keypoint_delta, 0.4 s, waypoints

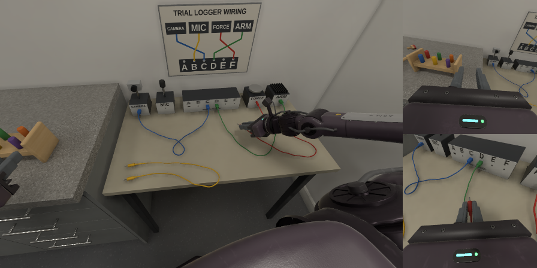R 182 519 519, -54 62 57, 73 1 68, 10. L -436 318 211, -24 23 94, 97 -1 25, 29. Base. Head -26 48. Camera 595, 0 74 67, 100 0 0

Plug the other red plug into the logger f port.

R465501557575500558569500529 L500500500 E501500
